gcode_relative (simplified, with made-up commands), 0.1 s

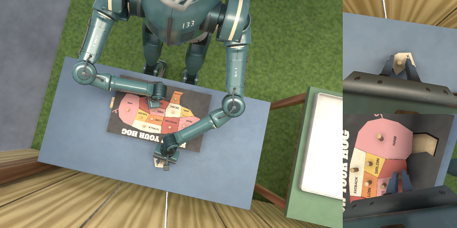R 367 -61 40, 12 -30 -95, -92 -39 0, 12. L 652 84 30, 54 -7 -84, -13 -99 0, 32. Base. Camera 500 84 1245, -8 -1 -100, -23 97 1

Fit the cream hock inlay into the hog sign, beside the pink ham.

T1 G91 G1 X-0.6 Y0.4 Z-2.1 A0.0 B0.0 C-0.2 S5.8
T2 G91 G1 X0.0 Y0.0 Z0.0 A0.0 B0.0 C0.0 S6.6
